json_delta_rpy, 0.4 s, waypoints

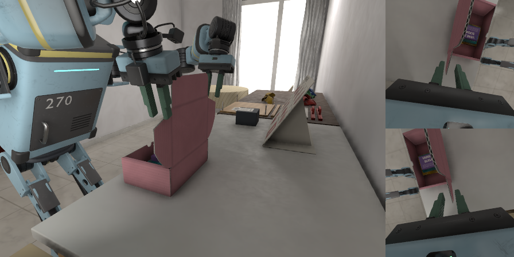R 602 -146 231, -2 31 -95, 100 0 -2, 26. L 602 156 231, -2 -30 -95, -100 0 2, 26. Base. Camera 865 -516 331, -43 86 -30, 90 44 0

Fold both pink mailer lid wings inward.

{"right": {"position": {"x": -0.7, "y": 10.7, "z": -26.5}, "grip": 0.00}, "left": {"position": {"x": -0.6, "y": -9.1, "z": -26.9}, "rotation": {"roll": 0.4, "pitch": 0.0, "yaw": 0.5}, "grip": 0.00}, "base": {"forward": 0.2, "left": 0.2, "turn_left": 0.0}}
